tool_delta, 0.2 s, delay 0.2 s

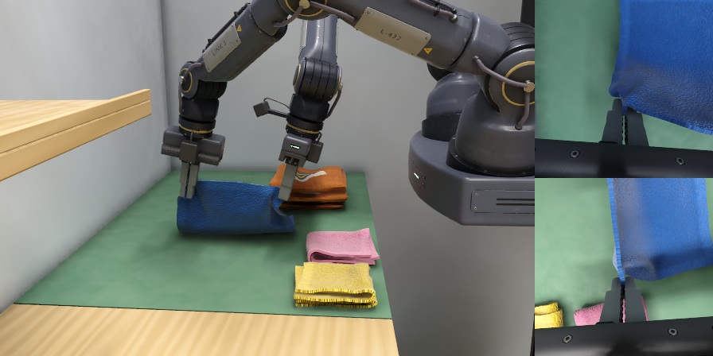R 28 300 1049, -27 96 6, 19 -1 98, 3. L -164 298 1071, -20 97 13, 97 21 -9, 3. Base. Camera 1192, 0 25 97, 100 2 0

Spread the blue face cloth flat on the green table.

R486459538501495497497 L454508536500506499497 B500500500
